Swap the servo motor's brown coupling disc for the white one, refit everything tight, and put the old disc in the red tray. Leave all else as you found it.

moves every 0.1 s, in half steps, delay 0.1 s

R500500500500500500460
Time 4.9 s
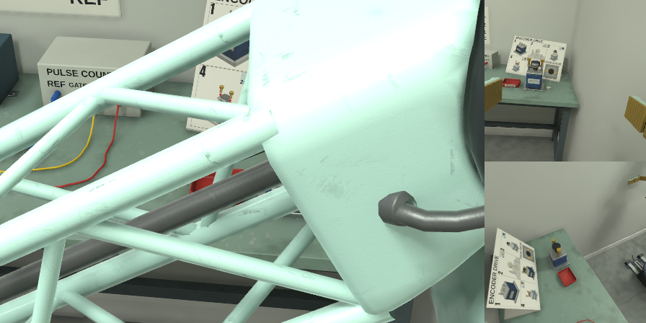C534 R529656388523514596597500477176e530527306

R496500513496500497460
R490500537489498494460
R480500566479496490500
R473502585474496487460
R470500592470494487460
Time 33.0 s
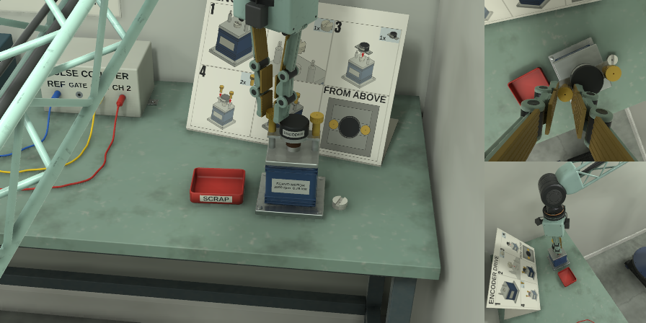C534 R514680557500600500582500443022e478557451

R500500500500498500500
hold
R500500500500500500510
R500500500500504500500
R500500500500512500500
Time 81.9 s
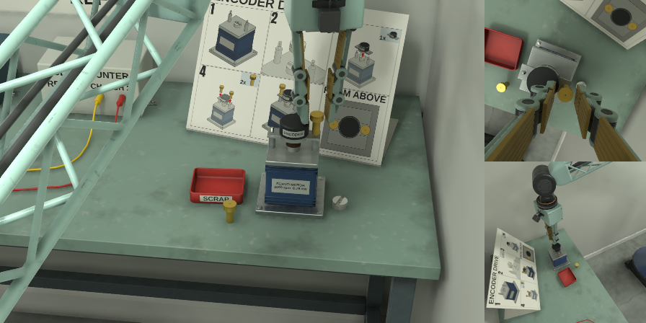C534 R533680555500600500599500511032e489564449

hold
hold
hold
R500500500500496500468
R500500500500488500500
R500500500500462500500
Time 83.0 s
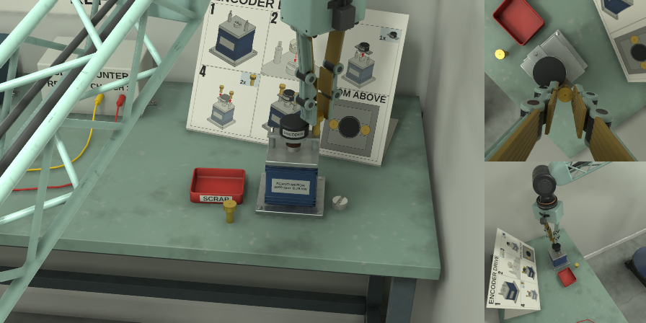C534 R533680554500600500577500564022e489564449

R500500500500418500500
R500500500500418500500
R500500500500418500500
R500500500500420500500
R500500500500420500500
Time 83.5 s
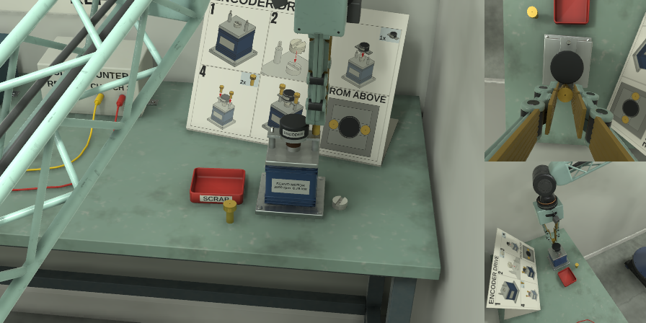C534 R533679554500600500510500599022e489564449

R500500500500418500500
R500500502500418500500
R500500502500418500500
R500500502500418500500
R502500502500418500500
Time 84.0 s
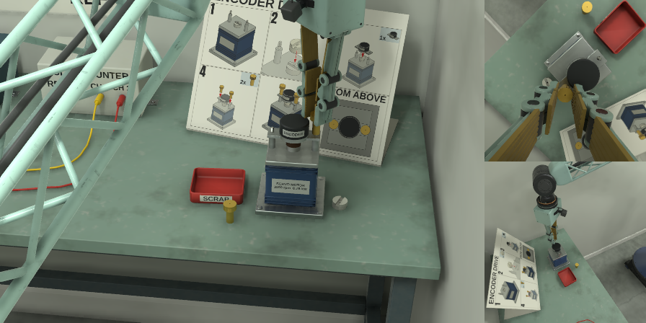C534 R533679554500600500439500579022e489564449

R500500502500420500500
R500500502500420500500
R500500502500418500500
R500500502500418500500
R500500502500418500500
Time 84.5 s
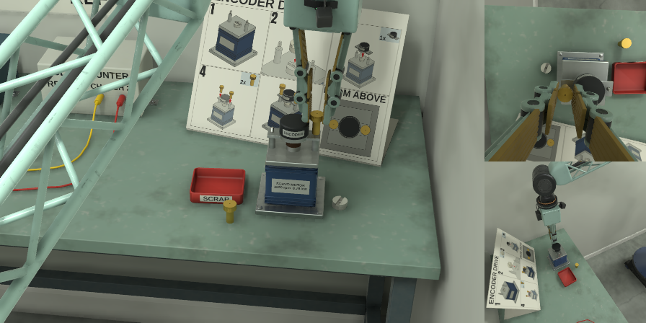C534 R533679554500600500401500514022e489564449

R500500502500418500500
R500500502502418500500
R500500502502418500500
R500500502500418500500
R498500502500418500500
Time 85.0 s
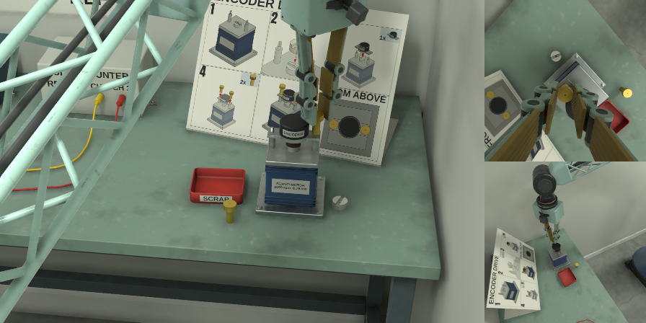C534 R533679554500600500419500441022e489564449

R498500502500420500500
R498500502500420500500
R498500502500418500500
R498500502500418500500
R498500502500418500500
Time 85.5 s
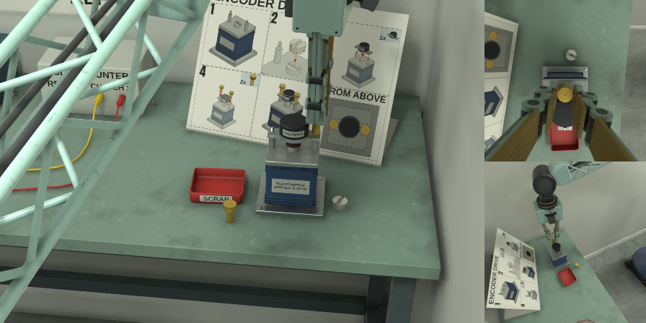C534 R533679554500600500483500402022e489564449

R498500500500418500500
R498500500500418500500
R498500500500420500500
R498500500500418500500
R498500500500424502500
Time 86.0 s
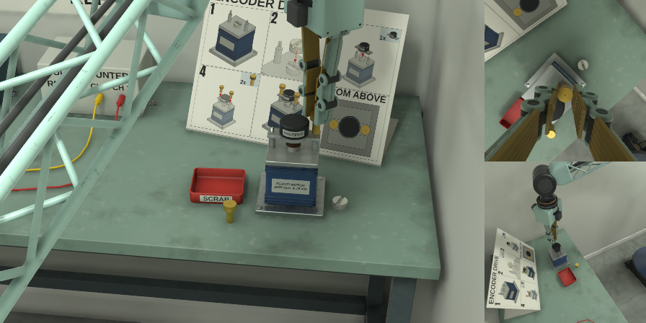C534 R533679554501600500556500417022e489563449

R498500500500452502500
hold
R498500500500498500500
hold
R498500500500502500510
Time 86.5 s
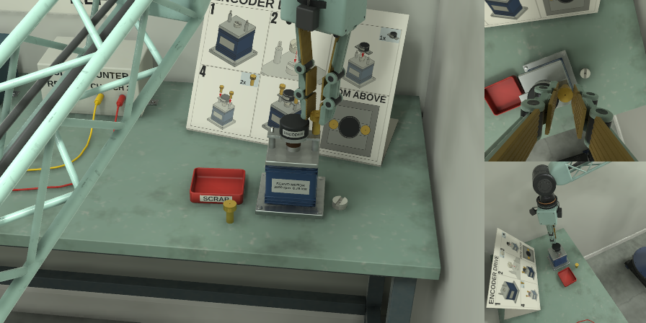C534 R533679554500600500582500443022e489564449

R498500500500504500500
R498500500500512500500
R500500500500538500500
R502500500500566500500
R500502500500578500500
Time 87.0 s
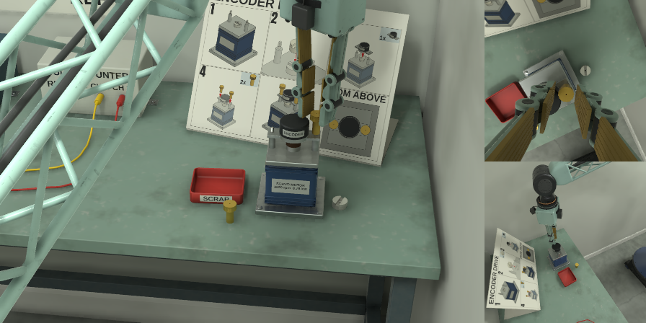C534 R533679555500600500569500428033e489563449

R500500500500580500500
R500500500500578500500
R500500500500578500500
R500500500500578500500
R500500500500578500500
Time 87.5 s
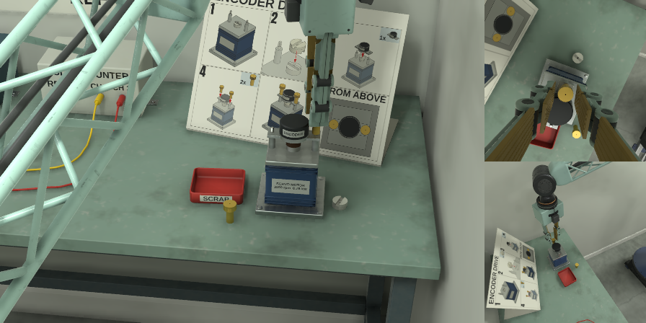C534 R533679554500600500502500400033e489564449

R500500500500578500500
R500500500500578500500
R500500500500580500500
R500500500500580500500
R500500500500578500500
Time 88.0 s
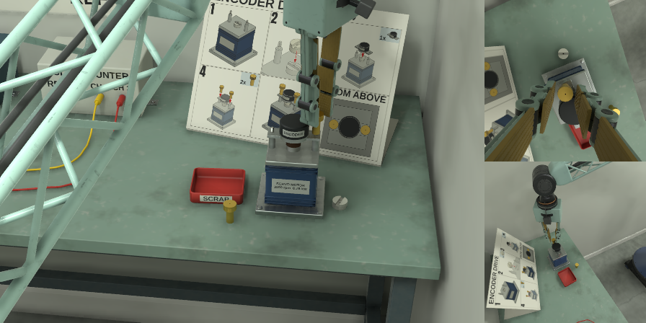C534 R533679554500600500434500425033e489564449

R500500500500578500500
R500498500500578500500
R500500500500578500500
R500500500500578500500
R500500500500578500500
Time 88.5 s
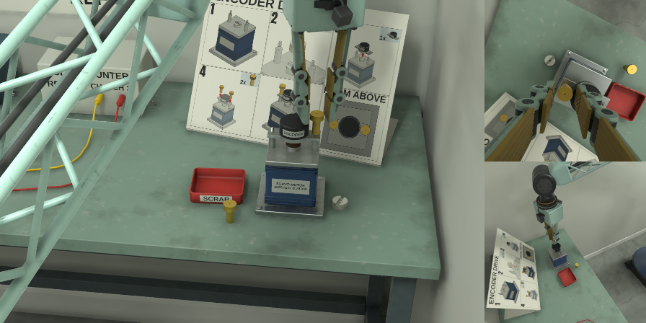C534 R533679554500600500401500489033e489564449

R500500500500578500500
R500500500500578500500
R500500500500578500500
R500500500500578500500
R500500500500578500500
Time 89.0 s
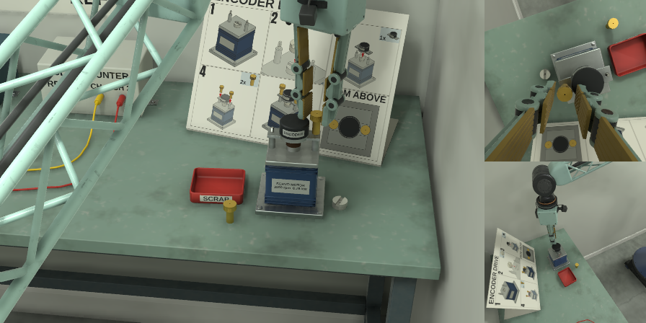C534 R533679554500600500419500559033e489564449

R500500500500578500500
R500500500500578500500
R500500500500580500500
R500500500500578500500
R500500500500578500500
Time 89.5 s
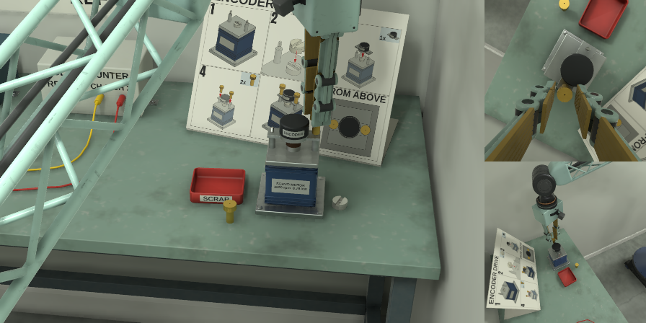C534 R533679555500600500481500598033e489564449

R500500500500578500500
R500500500500578500500
R500500500500578500500
R500500500500578500500
R500500500500580500500
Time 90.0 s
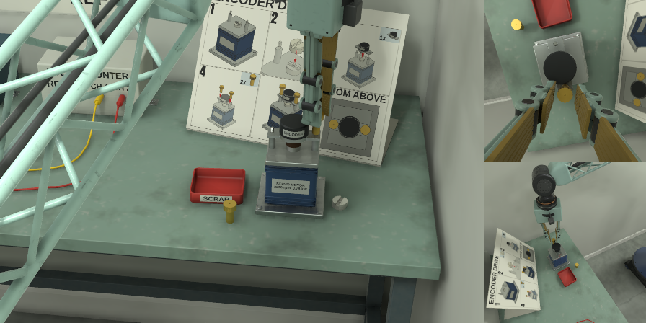C534 R533679554500600500551500586033e489564449

R500500500500580500500
R500500500500578500500
R500500500500578500500
R500500500500578500500
R500500500500572498500
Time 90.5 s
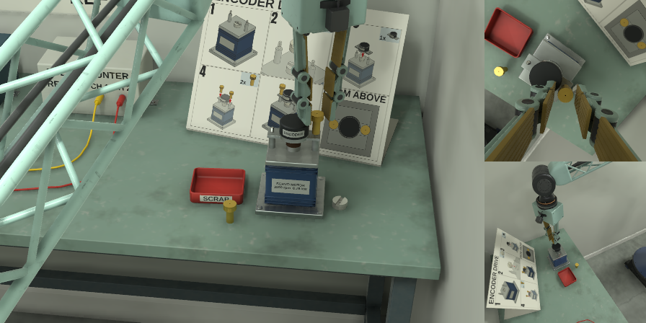C534 R533679555500600500596500528033e489564449

R500498500500546498500
R500500500
hold
hold
R500500500500496500467
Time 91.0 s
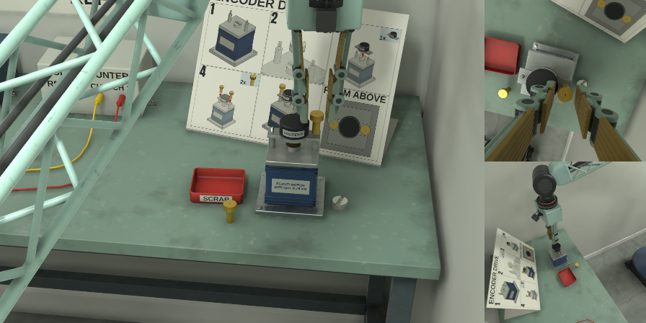C534 R533679554500600500600500501033e489564449

R500500500500488500500
R500500500500460500500
R500500500500432500500
R500500500500420500500
R500500500500418500500
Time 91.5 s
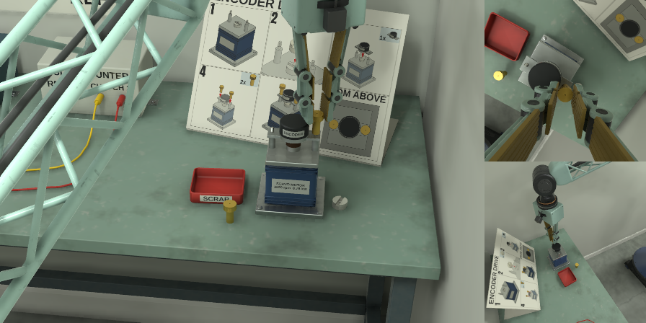C534 R533679554500600500593500536022e489564449

R500500500500418500500
R500500500500418500500
R500500500500420500500
R500500500500418500500
R500500500500418500500
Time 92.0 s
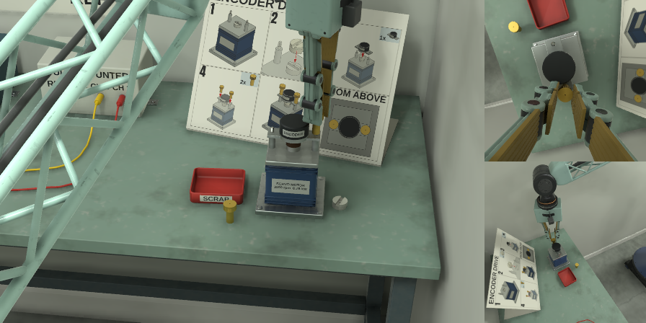C534 R533679554500600500542500591022e489563449

R500500500500418500500
R500500500500418500500
R500500502500418500500
R500500502500418500500
R500500502500418500500
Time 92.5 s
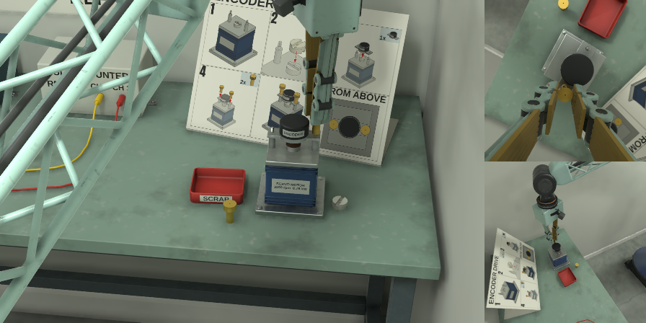C534 R533679554500600500467500594022e489563449

R500500502500420500500
R500500502500418500500
R500500502500418500500
R500500502500418500500
R500500502500418500500
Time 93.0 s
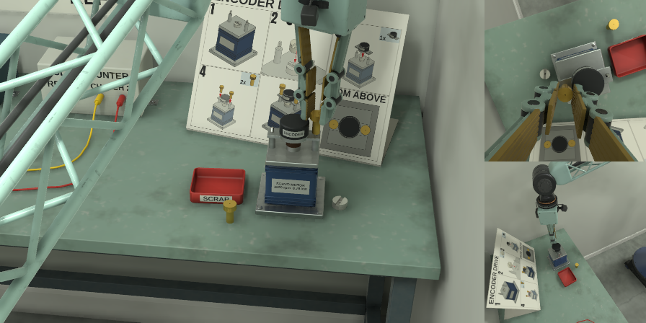C534 R533679554500600500411500545022e489564449

R500500502500420500500
R500500502500418500500
R500500502500418500500
R500500502500418500500
R500500502500418500500
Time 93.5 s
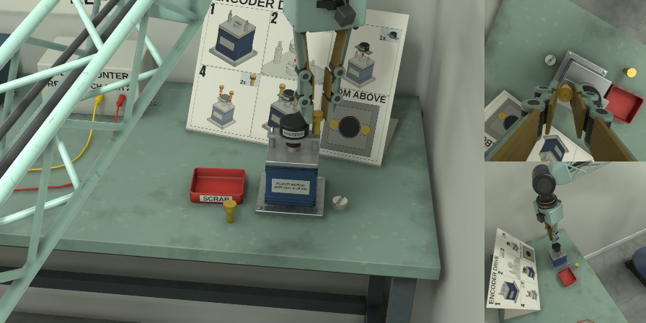C534 R533679554500600500405500470022e489564449

R500500502500418500500
R498500502500418500500
R498500502502418500500
R498500502502418500500
R500498502500418500500
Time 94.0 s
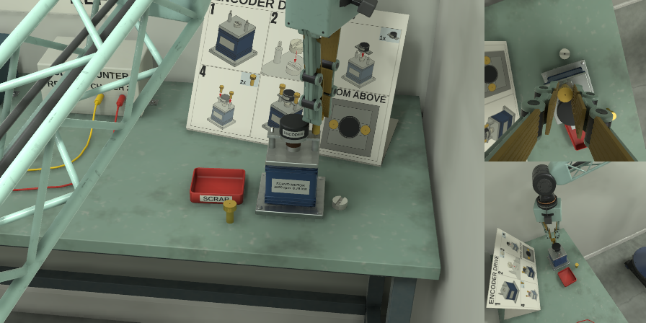C534 R533679554500600500459500409022e489564449

R500498502500418500500
R500498500500420500500
R498498500502420500500
R498498500502418500500
R500496500500418500500
